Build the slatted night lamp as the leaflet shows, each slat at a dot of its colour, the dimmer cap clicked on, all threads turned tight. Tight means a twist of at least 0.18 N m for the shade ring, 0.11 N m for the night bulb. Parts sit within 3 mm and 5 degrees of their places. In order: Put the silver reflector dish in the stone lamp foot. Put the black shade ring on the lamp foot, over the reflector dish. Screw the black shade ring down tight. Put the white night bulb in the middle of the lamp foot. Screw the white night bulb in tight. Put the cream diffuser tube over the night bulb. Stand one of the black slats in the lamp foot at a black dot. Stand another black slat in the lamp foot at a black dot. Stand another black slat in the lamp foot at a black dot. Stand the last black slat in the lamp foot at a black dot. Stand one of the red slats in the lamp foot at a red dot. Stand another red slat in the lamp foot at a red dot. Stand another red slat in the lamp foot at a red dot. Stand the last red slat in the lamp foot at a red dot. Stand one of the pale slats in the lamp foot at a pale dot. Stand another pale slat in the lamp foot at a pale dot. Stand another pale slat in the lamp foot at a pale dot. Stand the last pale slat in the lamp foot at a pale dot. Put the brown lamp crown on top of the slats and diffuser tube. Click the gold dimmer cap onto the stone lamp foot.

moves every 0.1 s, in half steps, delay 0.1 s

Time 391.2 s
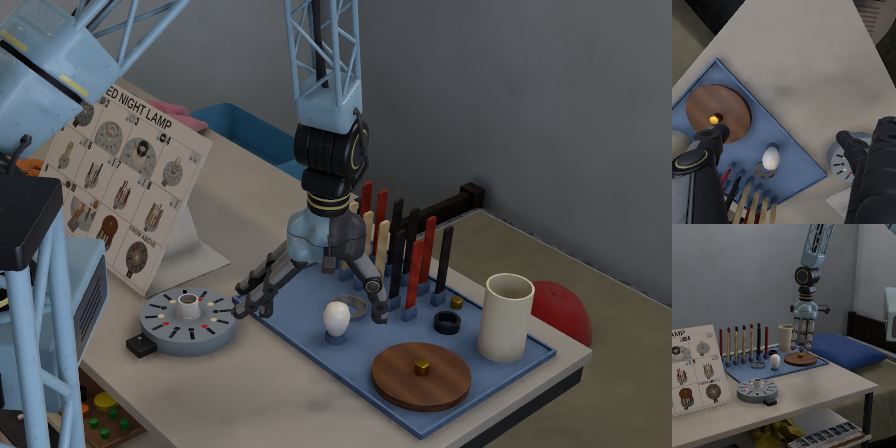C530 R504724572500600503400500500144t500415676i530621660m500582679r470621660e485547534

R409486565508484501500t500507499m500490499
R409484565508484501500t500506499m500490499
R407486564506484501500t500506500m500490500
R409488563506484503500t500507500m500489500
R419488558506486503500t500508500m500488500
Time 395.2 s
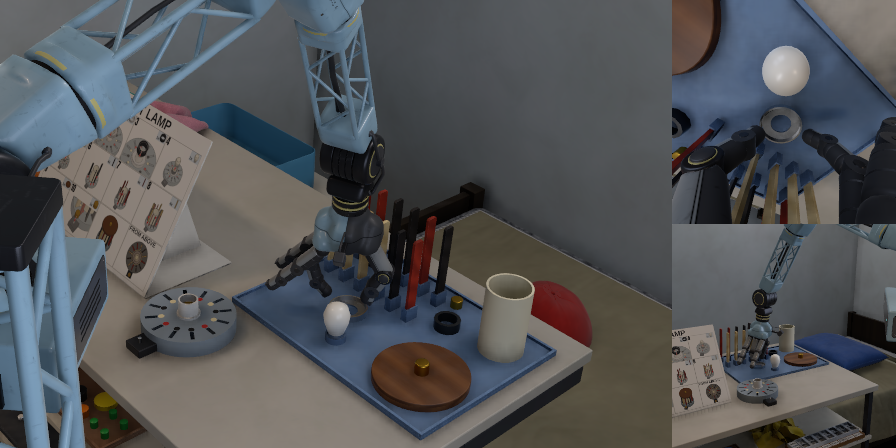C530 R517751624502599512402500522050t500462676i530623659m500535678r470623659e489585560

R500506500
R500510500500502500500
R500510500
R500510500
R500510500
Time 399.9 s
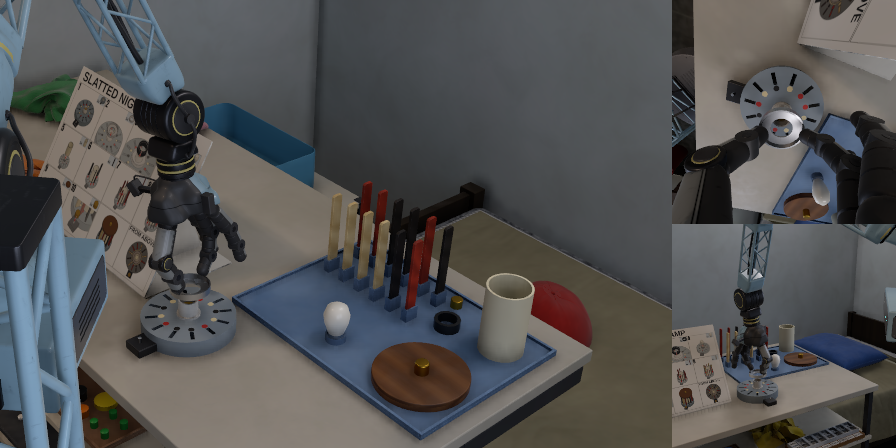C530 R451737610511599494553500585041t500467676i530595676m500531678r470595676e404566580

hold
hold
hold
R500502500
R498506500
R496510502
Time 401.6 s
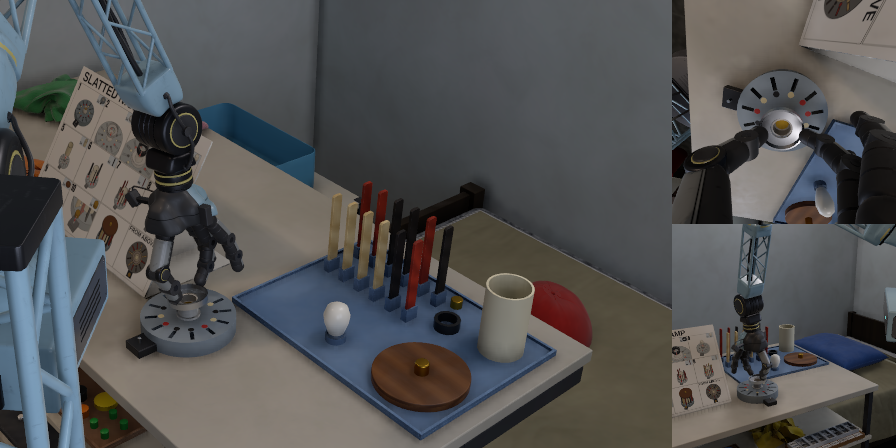C530 R450741610510599494553500585041t500466676i530595676m500531678r470595676e405569581

R502484500
R500486500
hold
hold
hold
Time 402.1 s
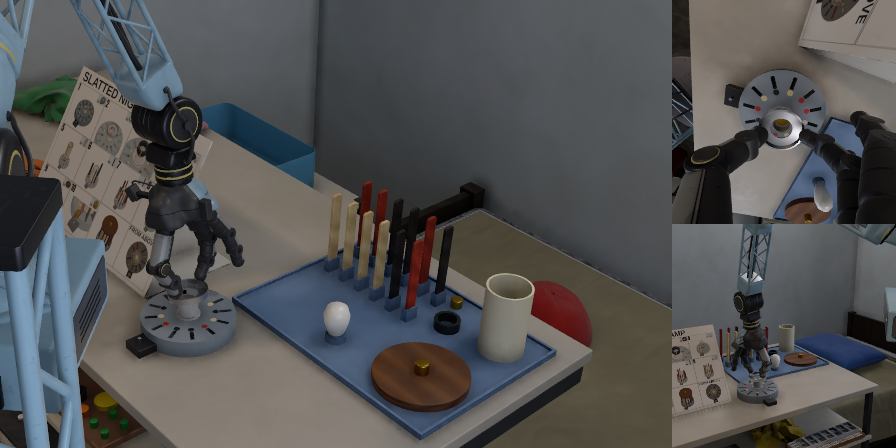C530 R450739610510599494553500585041t500466676i530595676m500531678r470595676e404567580

R500502498503500506500
R502506498507502513500
R506508499507502513500
R504510498
R498510500
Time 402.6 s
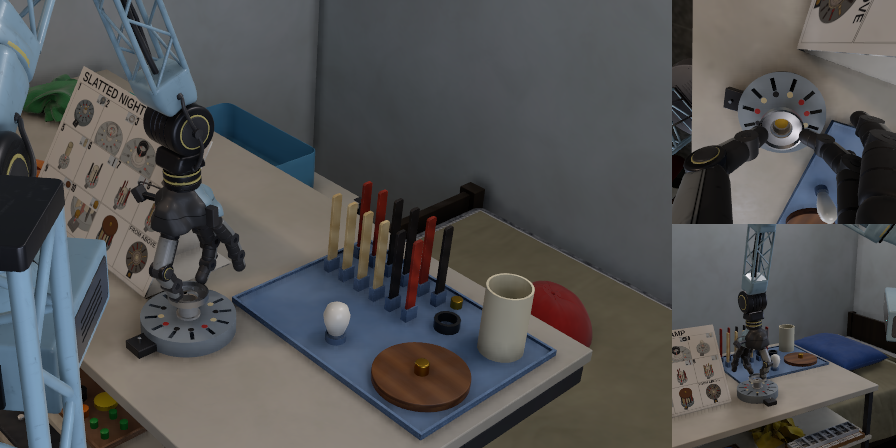C530 R451741610503600497554500584041t500466676i530595676m500531678r470595676e416566580

R498510500
R500500500
R502498498
hold
hold
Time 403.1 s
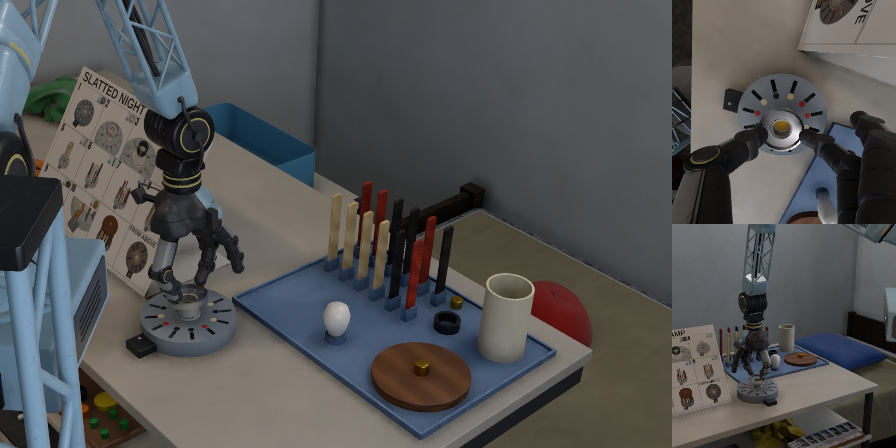C530 R451741610503600497554500584041t500466676i530595676m500530677r470595676e416566580

R500500500
hold
R500498500
R500494500
R500488500
R500488500
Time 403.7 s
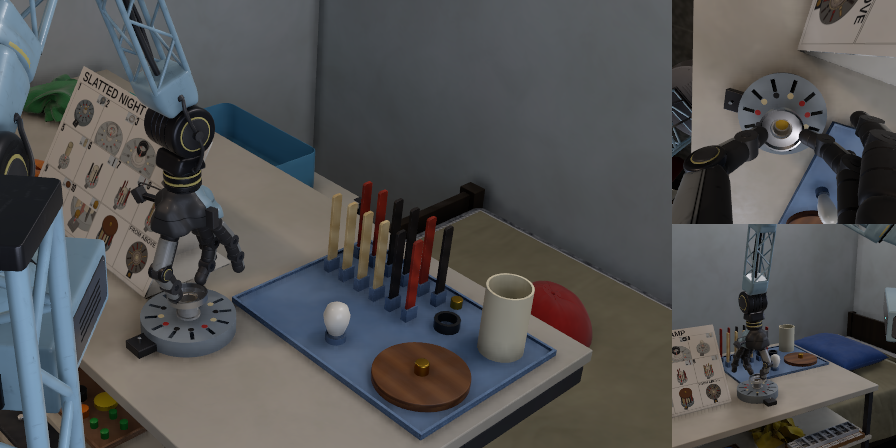C530 R451741610503600497554500584041t500466676i530595676m500531677r470595676e416566580

hold
hold
hold
R502502500502500504500
R504504498507500511500
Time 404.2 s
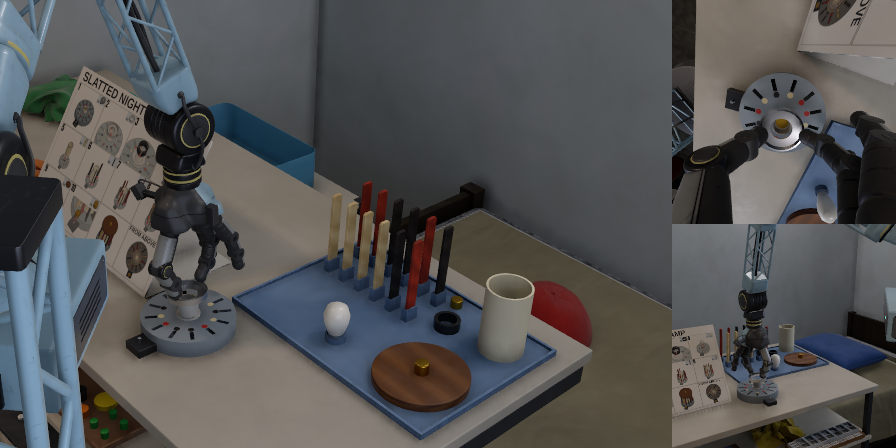C530 R451740610503600498554500584041t500466676i530595676m500531677r470595676e416565579

R506506499507500513500
R506508499
R498510502502500502500
R496510502
R502510498
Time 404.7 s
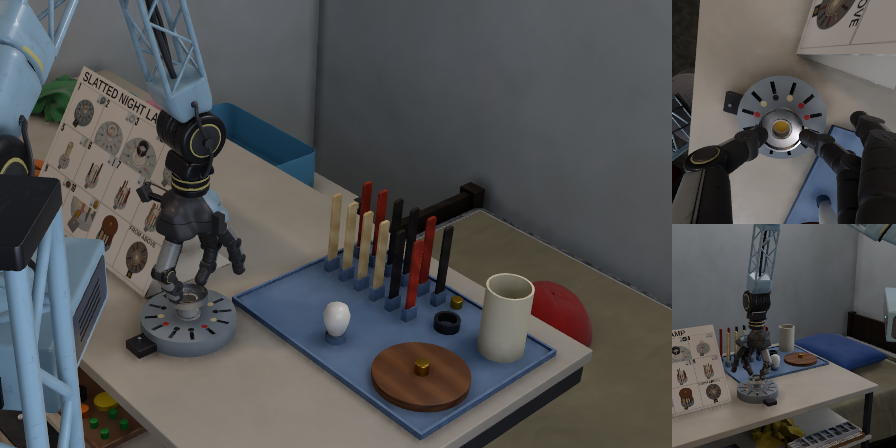C530 R451742610497600501554501584041t500466676i530595676m500531677r470595676e428564578

R502510498
R500510500
R500510500
R500510500
R500510500
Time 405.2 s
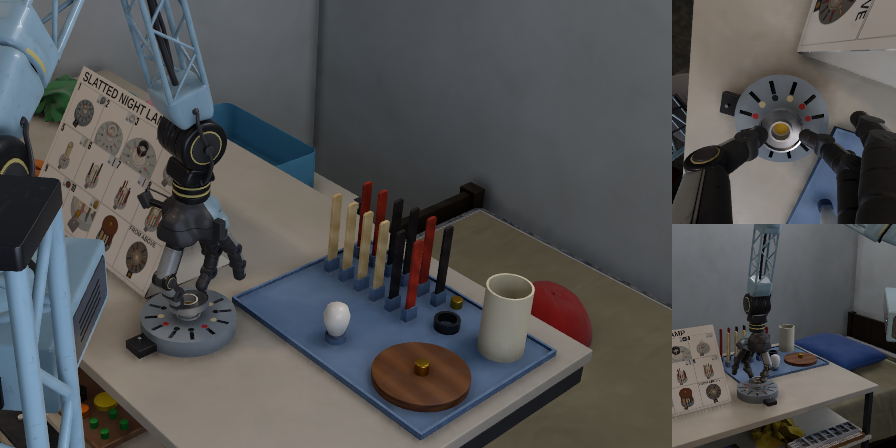C530 R451744610497600501554501584041t500466676i530595676m500531677r470595676e430566579

R500510500
R500510500
R500510500
R500510498
R500508500
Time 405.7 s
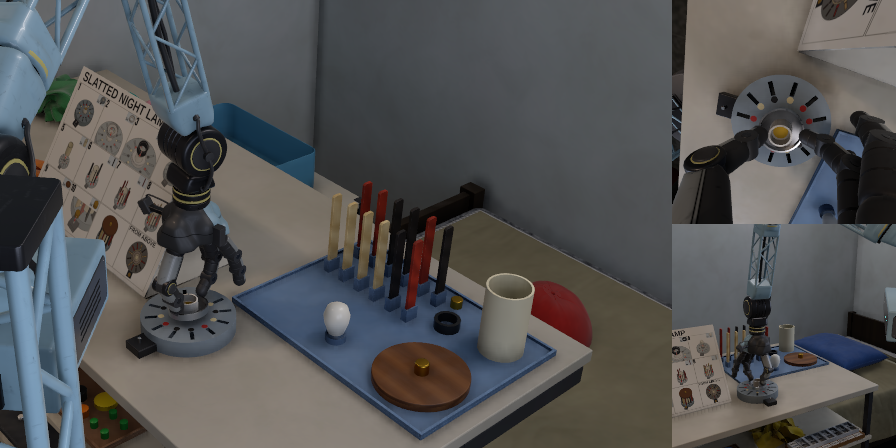C530 R451747610497600501554501584041t500466676i530595676m500531677r470595676e430569580

R500504500
R500500500
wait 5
Rt500509498
Rt500507499i500505498m500491498r500505498
Rt500501500i500518490m500498500r500518490
Rt500497500i500522487m500504500r500522487
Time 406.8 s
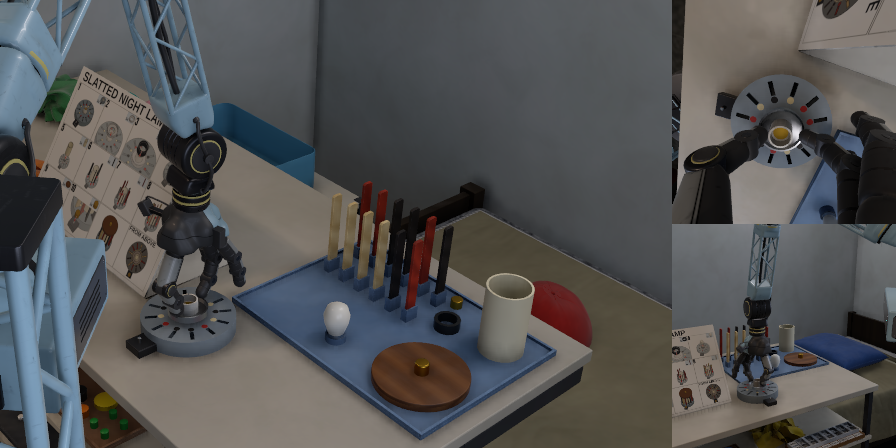C530 R451748610497600501554501584041t500466676i530597675m500531677r470597675e431569580

Rt500496500i500521486m500505500r500521486
Rt500495500i500515488m500506501r500515488
Rt500497500i500509492r500509492
Rm500501500
R500498500
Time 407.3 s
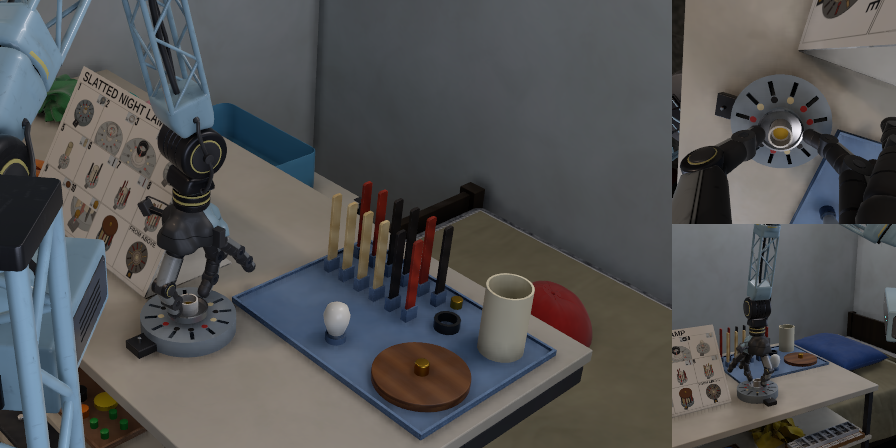C530 R451748610497600501554501584051t500462676i530623658m500536678r470623658e431569580

R500486500
R500470500
R500462500
R500462498
R500474500
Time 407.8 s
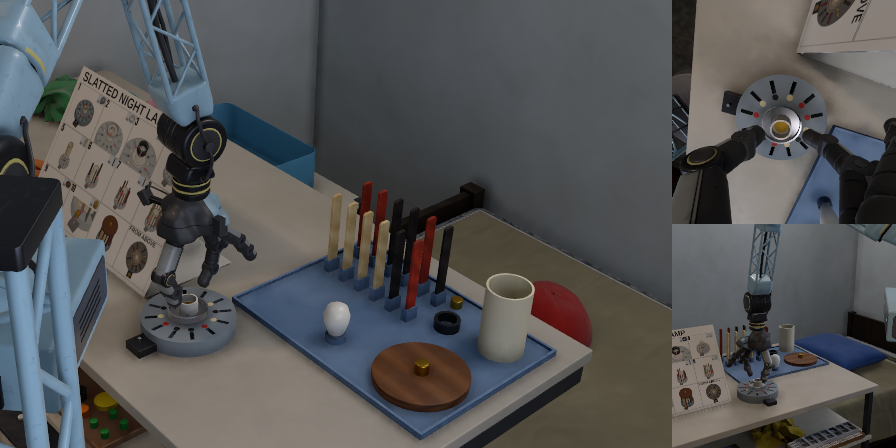C530 R451742610497600501554500584050t500462676i530624657m500535678r470624657e429565578

hold
R500498500
hold
R500498500t500501500
R502484500t500504500m500496500
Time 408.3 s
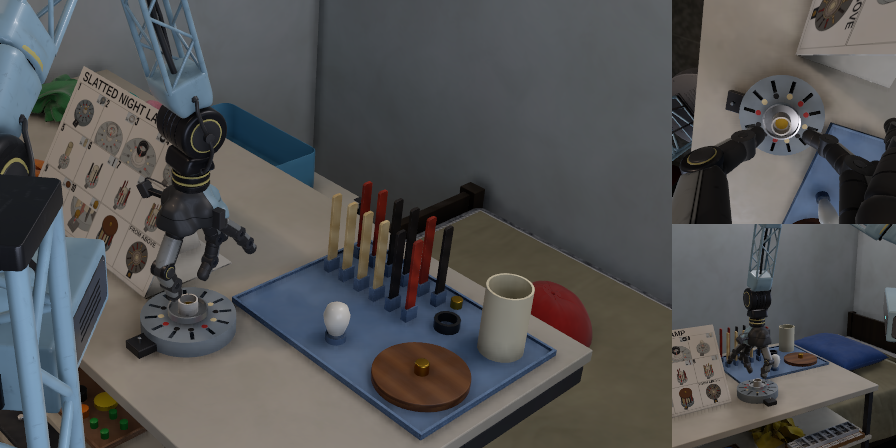C530 R451739610497600501554501584050t500462676i530624657m500535678r470624657e428562577

R506466501t500508500m500493500
R518448500t500501500m500498500
R530440501t500508498i500499502m500489497r500499502
R546440503500502502500t500501500i500501500m500499500r500501500
R560444504t500504501m500497501
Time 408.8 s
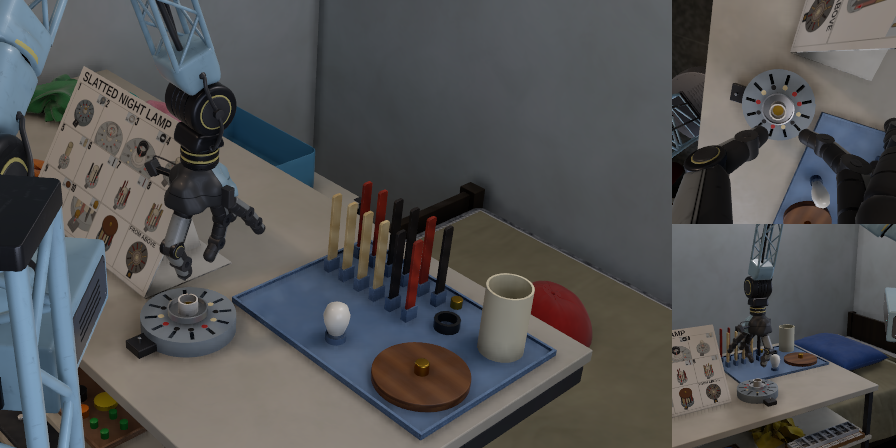C530 R456728610497600502554500584037t500468675i530625657m500528677r470625657e427555572

R578448504500502502500t500503501m500499502
R596450506502504500500t500506499i500498502m500491498r500498502
R608458506502506502500t500501500i500499500m500499500r500499500e548494485
R618464505502506502500t500501500m500501500
R624472507502506502500i500501499m500503501r500501499
